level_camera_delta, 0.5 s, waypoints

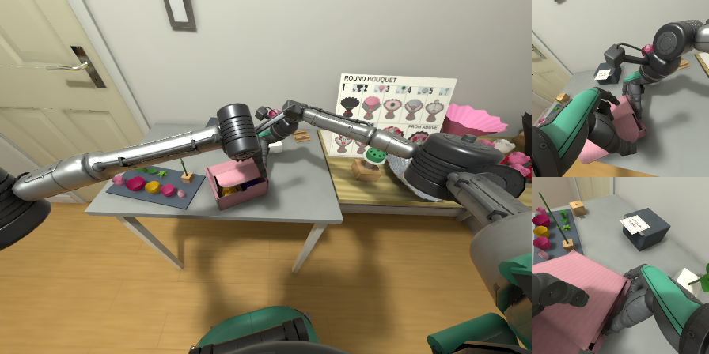R -26 428 444, -24 87 -44, -57 24 79, 67, tips 15 -9 124, 15 103 125, 7 43 74, -10 40 66, -21 39 60. L -17 332 353, 27 95 15, 44 2 -90, 57, tips 15 3 124, 15 -96 125, 6 -43 74, -10 -40 66, -21 -39 59. Base. Camera 490, 3 74 67, 100 -3 0

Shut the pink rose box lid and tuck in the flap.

R501510500502500501485t490520502i500495502m500500500r500500500l500500500 L491525519485500494499t500500500i500500500m500500500l500500500 B500500500
